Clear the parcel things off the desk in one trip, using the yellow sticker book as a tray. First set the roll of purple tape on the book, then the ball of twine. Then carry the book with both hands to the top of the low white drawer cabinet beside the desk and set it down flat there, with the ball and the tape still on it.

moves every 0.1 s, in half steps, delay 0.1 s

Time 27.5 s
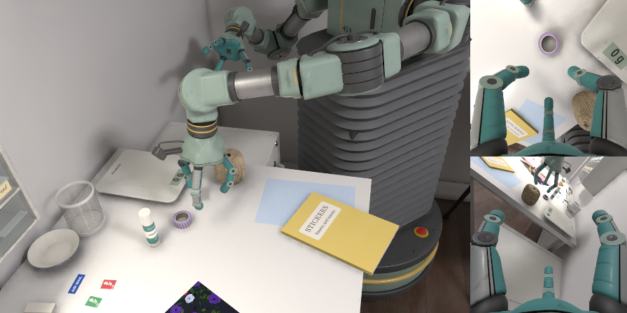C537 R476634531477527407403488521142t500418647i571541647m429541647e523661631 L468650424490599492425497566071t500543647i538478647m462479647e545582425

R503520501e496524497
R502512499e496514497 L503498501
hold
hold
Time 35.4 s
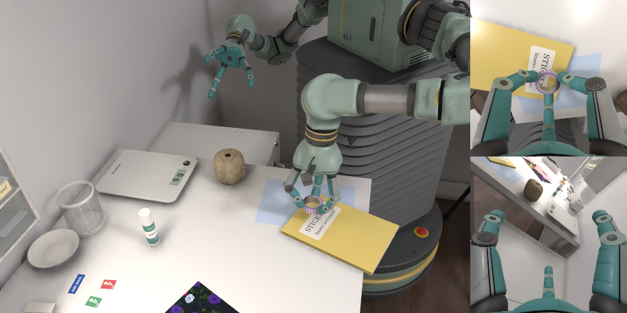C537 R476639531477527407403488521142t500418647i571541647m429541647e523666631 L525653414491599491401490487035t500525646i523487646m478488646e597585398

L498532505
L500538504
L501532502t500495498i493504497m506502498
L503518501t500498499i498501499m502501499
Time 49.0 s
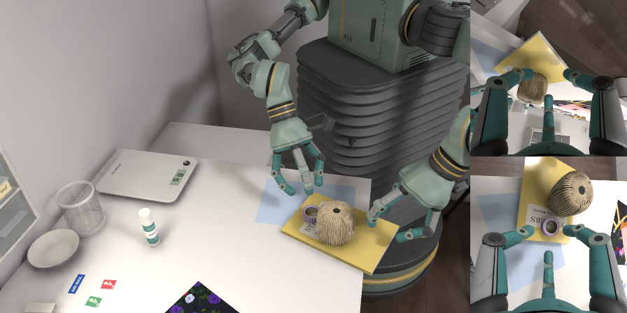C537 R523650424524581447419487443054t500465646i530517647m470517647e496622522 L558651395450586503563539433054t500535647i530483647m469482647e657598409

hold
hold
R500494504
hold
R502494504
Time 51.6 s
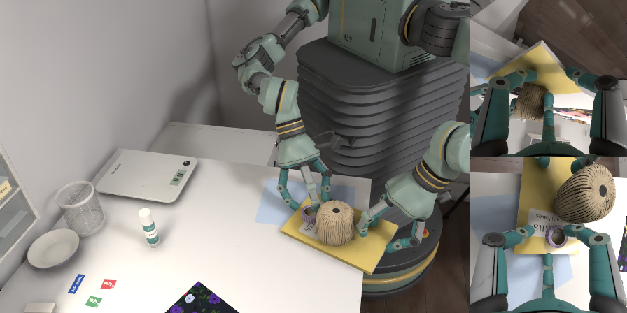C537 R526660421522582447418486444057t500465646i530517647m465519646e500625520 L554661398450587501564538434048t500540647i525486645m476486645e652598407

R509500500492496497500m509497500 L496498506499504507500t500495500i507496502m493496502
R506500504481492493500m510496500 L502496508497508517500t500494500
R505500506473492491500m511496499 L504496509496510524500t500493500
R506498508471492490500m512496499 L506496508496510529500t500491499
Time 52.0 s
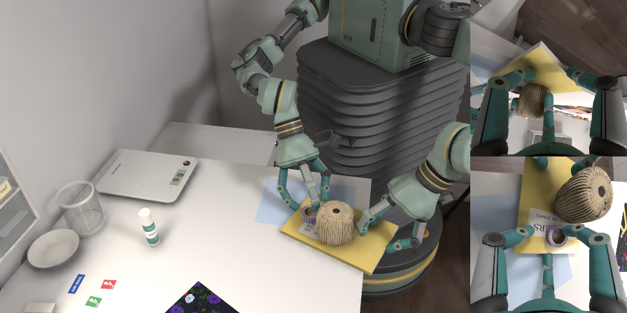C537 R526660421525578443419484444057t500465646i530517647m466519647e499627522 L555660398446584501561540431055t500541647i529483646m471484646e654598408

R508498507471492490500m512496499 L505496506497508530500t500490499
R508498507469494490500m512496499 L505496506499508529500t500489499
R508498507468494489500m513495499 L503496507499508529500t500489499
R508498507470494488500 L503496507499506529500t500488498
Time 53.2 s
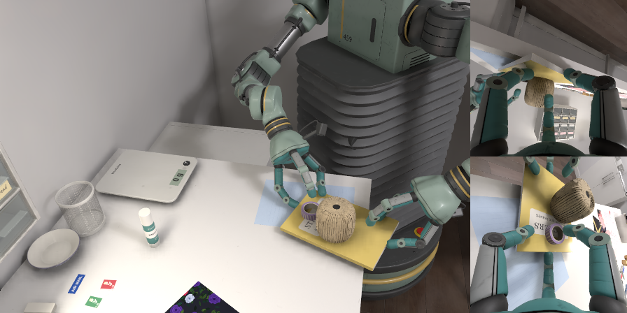C537 R525656423533555423419474447056t500465646i530517647m467519647e497644536 L558656398424564502542553426055t500536647i530482647m470483647e668601417

R513476498m516492495 L493476508
hold
R514488498
Lt500488497
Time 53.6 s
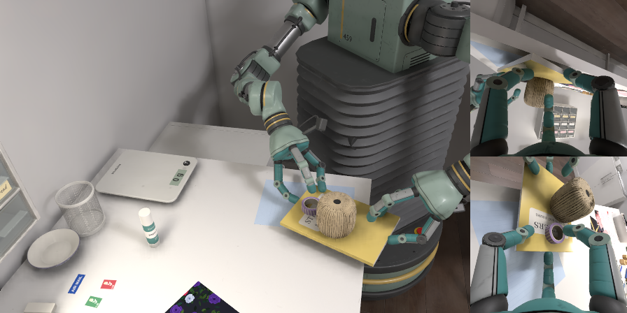C537 R525654423533555423419475447055t500465646i530517647m468518647e496643535 L558654398424564502542553426055t500536647i530482647m470483647e668600417

R514492498m516492495
hold
L491492509
R512486503 L488488512
R508480507m515493496 L484480517501504502500i501501500
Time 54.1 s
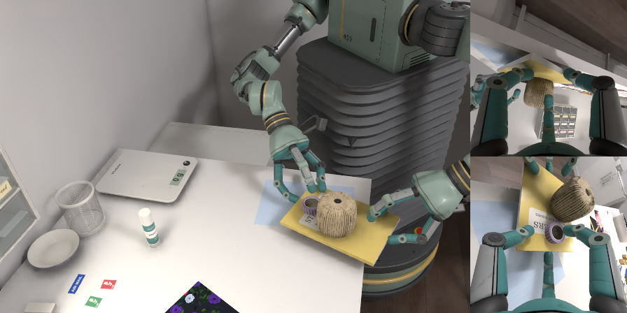C537 R525653423533555423419475447054t500465646i530517647m469518646e496643535 L558654398424564502543553426054t500536647i530482647m470483647e668600417

R502476514496498497500 L479476526501506502500
R500476522496500497500 L474476530501508502500
R495478531496502497500m516493496 L467478538502508504500
R491480537497502499500 L463482542502508504500t500488497
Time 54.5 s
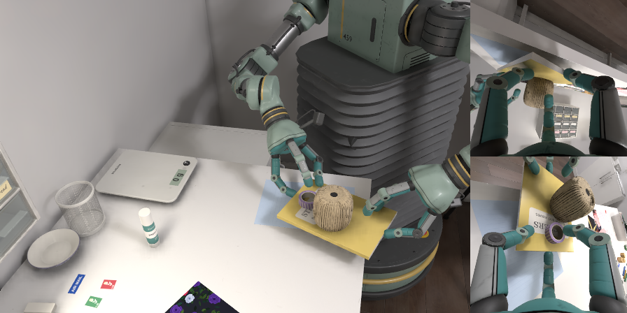C537 R523651426532555422418475448054t500465646i530517647m469518646e494642538 L555651400424565503541553426054t500536647i531482647m470483647e667600416

R486484544499504498500 L457484549499510503500
R482484551498504496500m516493497e485512538 L453486554499512503500
R476486556496506497500 L447488561501512502500
R474490561496506497500 L442490565502514504500
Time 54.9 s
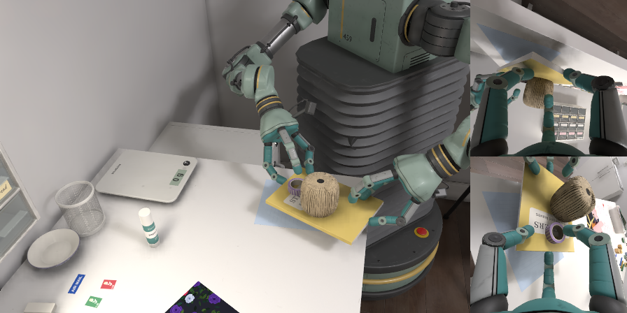C537 R518648435528555421416474452054t500465646i530517647m469518646e490642545 L549649407424565507538553424054t500535647i531482647m470483647e663599413

R468490568497506499500m516491496 L436490570502514504500
R466490574496508497500 L432490575502516504500
R463492580496508497500m517491495e485514576 L430492580501516502500
R462494583496510497500m518491495e490516580 L427492584501516502500
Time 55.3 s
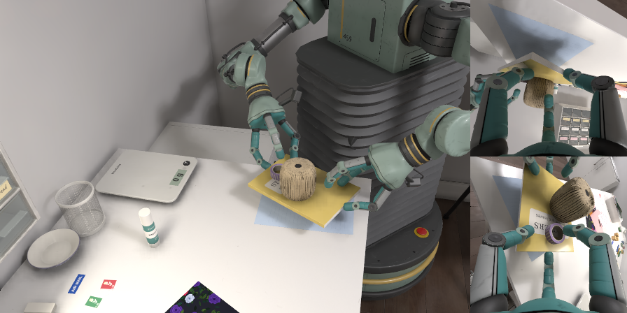C537 R511647446523555420413474457055t500465646i530517647m468519647e485644558 L540648416424564512533553422054t500535647i531482647m470483647e653598407

R460494583497510499500e490512582 L426494586499516503500
R458496584497510499500m518491495e491508584 L424494587500518504500
R458496584497510499500e495506587 L424494587502518504500e386492470
R457496582496510497500e499504587 L424494587502518504500e381492475
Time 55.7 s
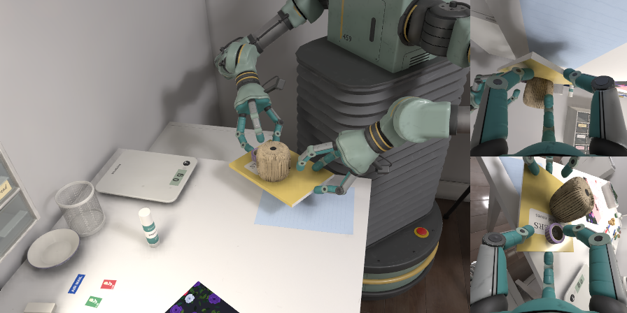C537 R501647462516554418410474466055t500465646i530517647m468519647e482646575 L528648430426565518527553419054t500535647i531483647m470483647e636597400

R459496582496510497500m519490494e502500588 L425494585502516504500e380494482
R459494582496510497500e506498586 L426494586502516504500e379504489
R456494581497510499500e510496586 L424494587502518504500i500500499e380516495
R456496581497508499500 L424494587501518502500e380532504
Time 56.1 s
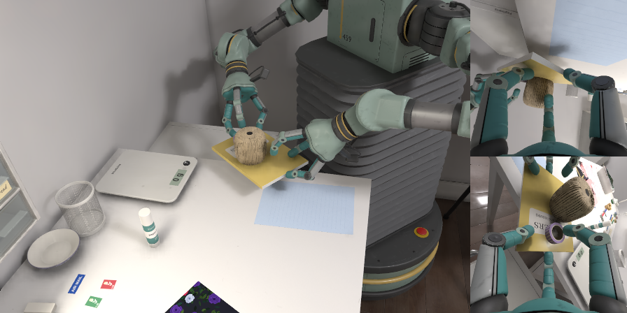C537 R490647481507554416407474475055t500465646i530517647m469518647e482645593 L513648446428564526518553417054t500535647i531483647m470483647e616596397

R456496579497508499500 L424494587501518502500t500488496i500499500
R457498578496510497500 L424494587502516504500i500500501e384536518
R456496579497510499500 L422494588502516504500e387536523
R457496578497510499500 L422494588502516504500t500488497e388528529
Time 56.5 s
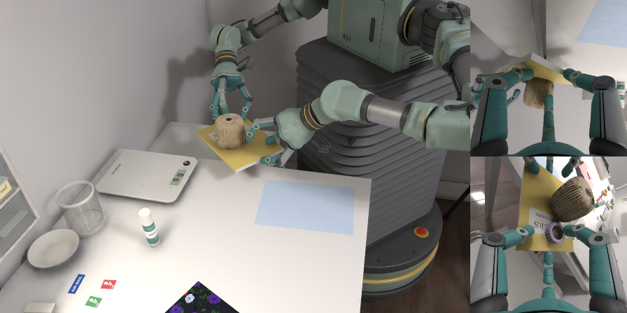C537 R480647497500555416405475483054t500465646i530517647m469518646e485642611 L500647460431565532511553416054t500535646i530482646m470483647e595601398

R455496577496510500500 L424494587502516504500e390516535
R455496577496510500500 L424494587502516504500e395510539
R454498575497510499500m519491495 L425498589502516504500t500488498e394512548
R454500575497508499500 L425498589502516504500e397508554
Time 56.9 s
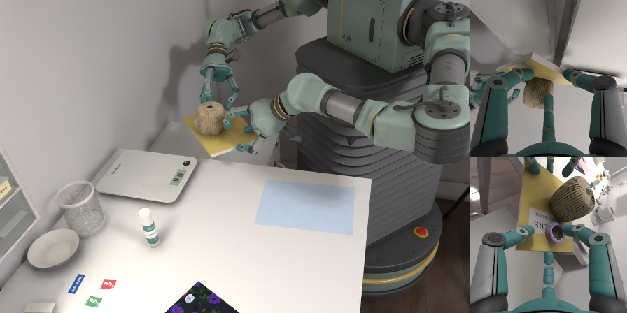C537 R470647513493554416404474492054t500465646i530517647m469518646e490638627 L486648475434565538503553415054t500535646i530482647m470483647e575604404

R453504573497506499500m518491495 L428502590502514504500i501500500e403514557
R453506573496506500500 L430504591502512504500e408514562
R451510574 L433508592502510504500e412518566
R450516572497502499500t500499500 L436512593t500486497e416520571
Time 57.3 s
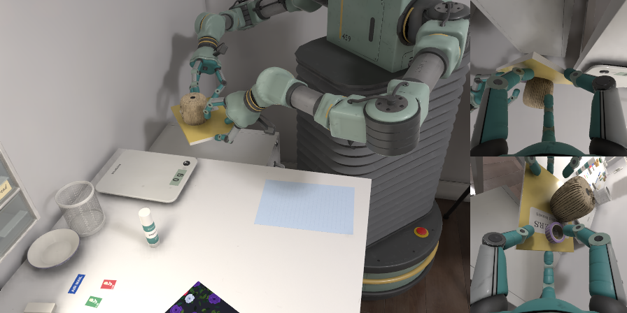C537 R459649529487554417403474498054t500465646i530517647m470518646e496631640 L472649489437565542497553415055t500537647i530482647m470483647e558606413

R451526570 L439524591504506503500e423528575
R455536564 L446534586
R468552549496498500500 L457548572504506503500
R481564534496500500500 L467560556502506504500
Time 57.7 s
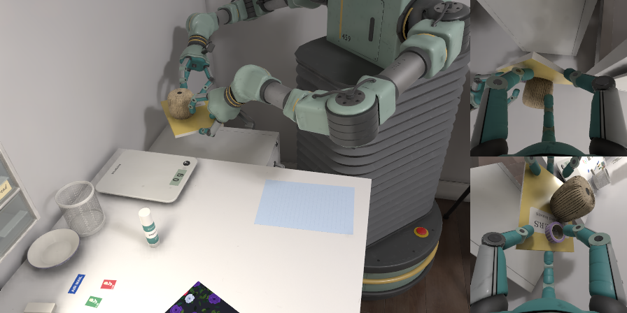C537 R448654544485555418403475501054t500464646i530517647m470517646e501627648 L461654504438565544495553415055t500536647i531482647m470483647e544609426

R496570515497504499500 L480568536502508504500t500486497
R507572501497504499500t500500501m517492496 L490570525504510503500e490546529
R514570491497504499500 L496568515504510503500
R515566490497504499500m516492496 L497562512504510503500
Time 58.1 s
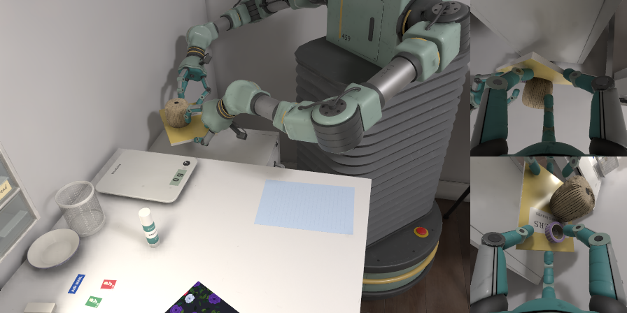C537 R445667550482554418403475504054t500464646i530517647m470517646e505631649 L456667510439565546492553415054t500535647i531482647m470483647e541619433

R515558489498504501500 L497556512504510503500
R515552489497504499500t500500499 L497550512504510503500i500501500
R514546487496502500500 L497544512502510504500
R514542487496502500500 L499540512e493516519
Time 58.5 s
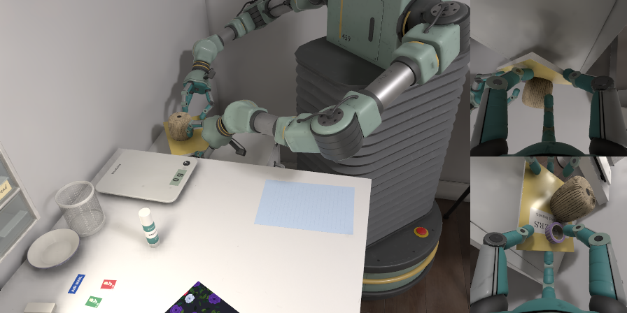C537 R446678551479555419404474508054t500465647i530517647m469518647e508636648 L455678510441565548489553416054t500535647i531482647m470483647e541625435

R514536487497502499500 L500532513504508503500t500488498e490514520
R512530488497502499500 L500526513e490514520
R511522486m517491495 L500520513503506501500
R509516487 L501516515501506502500t500488497
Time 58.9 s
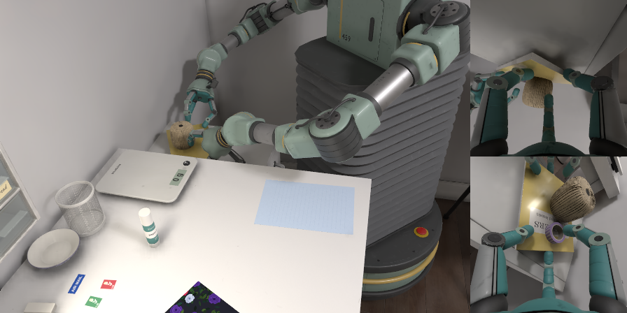C537 R446686551476555420404475511054t500465646i530517647m469518647e510641647 L455686509442564550486553416054t500535647i531482647m470483647e541628437

R509508487 L501506515
Rm517492495 L502500514504504503500
L503498516
R509498487497498499500m515491495 Lt500490498
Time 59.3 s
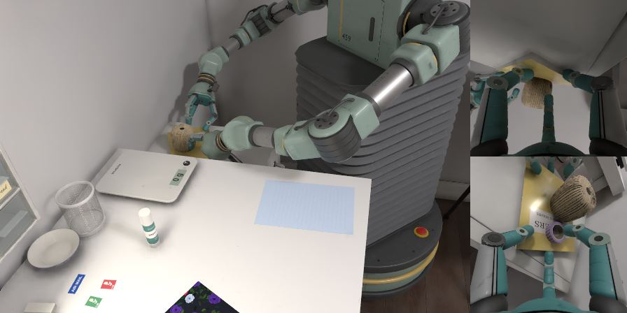C537 R447690551475554420404474512054t500465646i530517647m471518646e510642646 L454690509443565551484552416053t500534647i530482647m470483647e541628438

Rt500500501
Lt500491498
Rt500499501
R506498488t500490501i507505500m506495497 L504498513t500500499i508497500m493496500
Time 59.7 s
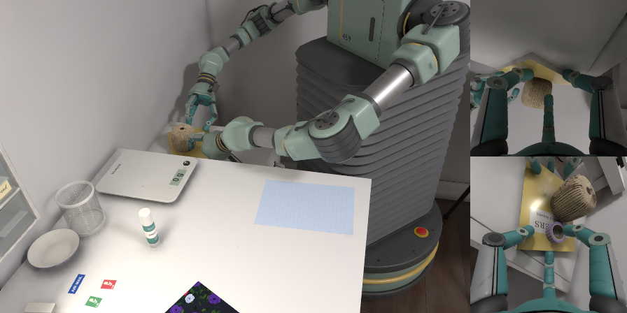C537 R447690551475555420404474513053t500465646i530517647m471519646e510642646 L454690509443564551484552416053t500534646i530482647m470483647e541629438

R505498493t500484500i510506500m502497498 L505498511t500505499i513494499m490494500
R505498497t500483500m500498499 L506498504t500507499i514493499
R504498505t500485499m499500499 L507498497t500508500i512495499
R503498510t500489500m498501500 L507498488t500508501i506497500
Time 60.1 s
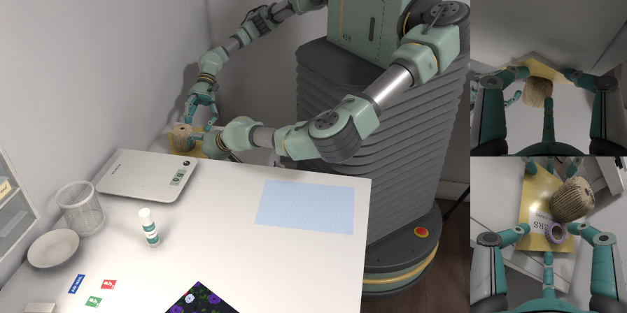C537 R447689551476554419404475512067t500456646i538522647m469517646e511642646 L455689510443564552483553417069t500538645i539477646m462478647e541629438

R502494513t500492500m495503501 L507494481t500509501i502499500
R501488511m492505501 L508484479t500510501i499501501
R501478506t500504500m491505501 L507474483t500510501i496502501
R501470502t500507501m494504501 L507460486t500507501
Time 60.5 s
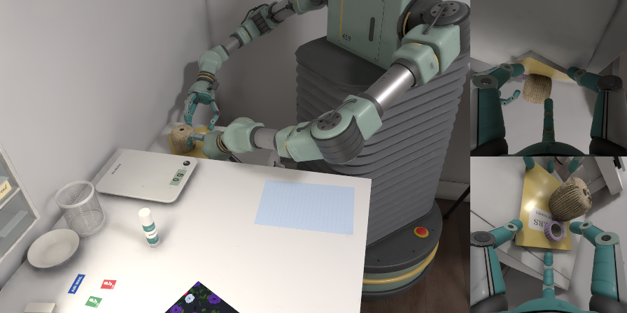C537 R447689553476554419404475512078t500445646i540523647m465520646e511641647 L455688507443563553483553417078t500544646i545475646m460477647e542628436

R503462501t500507500 L506446488t500500501i497501500e497464484
R504454498 L504434489t500497500i498501500e496452482
R504450498t500502500 L505428493
R502450499 L504426494
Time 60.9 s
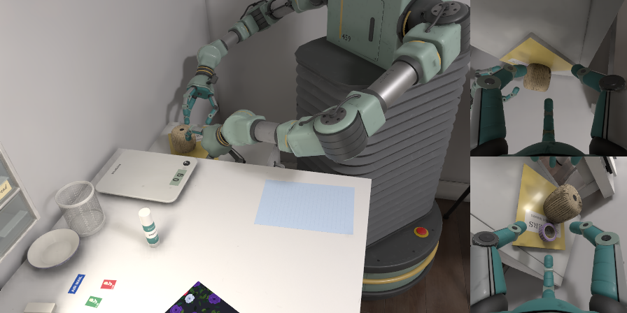C537 R447683553476554419404475512078t500452646i540523647m460523647e510637649 L456680505443563553483553417079t500548647i541476647m460477647e542622432

R502452499 L505430496
R502462499 L504444498
R502476499 L504470498
hold
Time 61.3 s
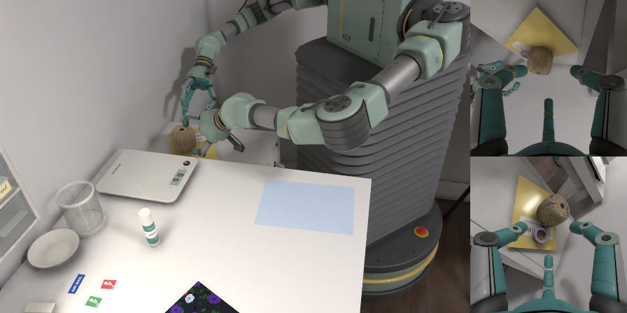C537 R447674553476554419404475512077t500453647i540523647m460523647e509632651 L456667504443563553483553417077t500547646i540477647m460477647e543614429

hold
hold
L504496500
hold
R504498498
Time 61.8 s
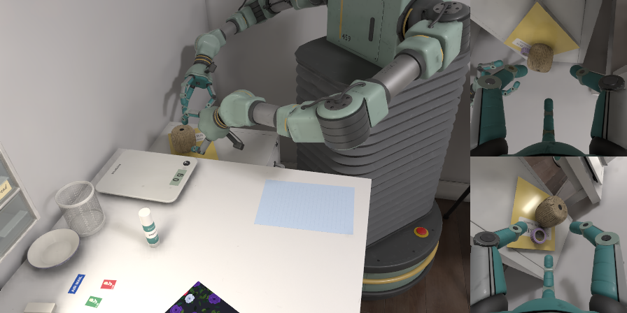C537 R447673553476554419404475512077t500453647i540523647m460523647e509632651 L456666504443563553483553417077t500547646i540477647m460477647e543613429

R505498497
hold
hold
hold
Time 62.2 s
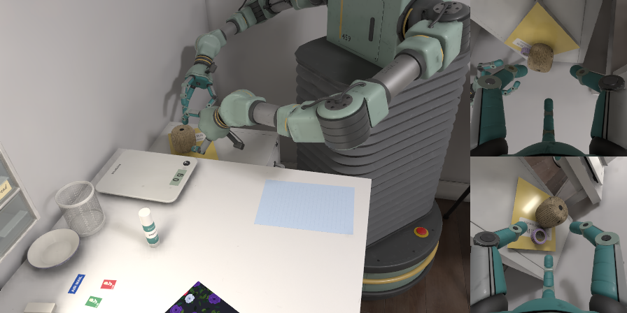C537 R447674552476554419404475512077t500453647i540523647m460523647e509632651 L456666504443563553483553417077t500547646i540477647m460477647e543613429

hold
hold
R502496499
hold
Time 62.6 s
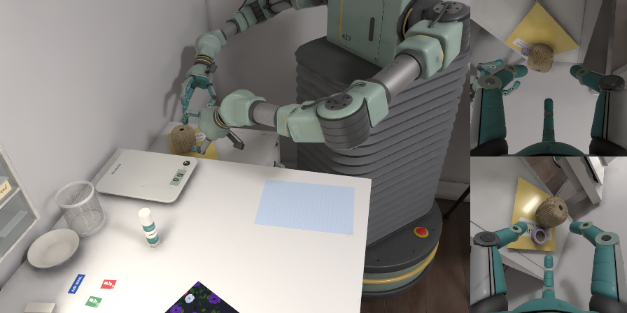C537 R447674552476554419404475512077t500453647i540523647m460523647e509632651 L456666504443563553483553417077t500547646i540477647m460477647e543613429

hold
hold
hold
hold
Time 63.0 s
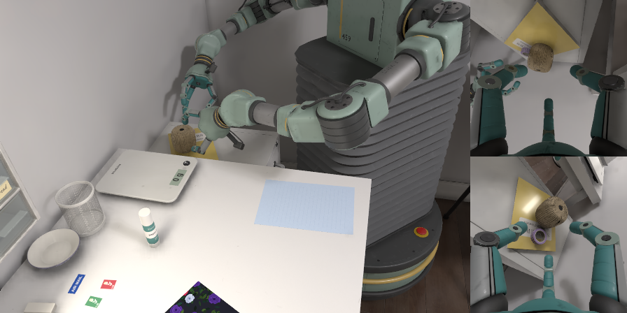C537 R447674552476554419404475512077t500453647i540523647m460523647e509632651 L456666504443563553483553417077t500547646i540477647m460477647e543613429

done
